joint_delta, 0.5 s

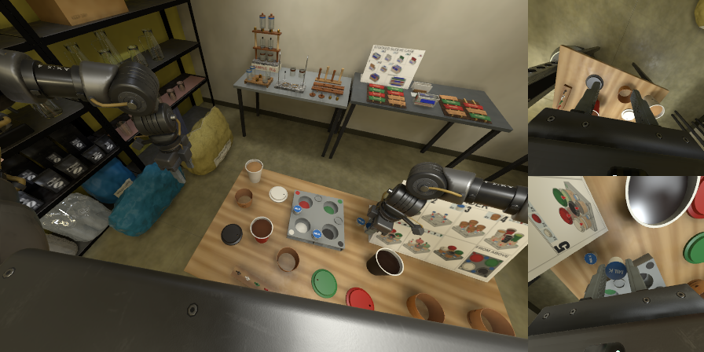R joints 76 51 -105 108 -68 -16 79, 433 -348 127, 0 0 -100, -92 40 0, 34. L joints 112 48 -119 121 -72 6 69, 451 330 310, 0 0 -100, 100 -3 0, 55. Torso joints 889. Base. Camera 124 11 777, 60 9 -80, 15 -99 0

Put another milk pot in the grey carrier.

R445372554378481487911494 L500500500499500501499500 B500500500
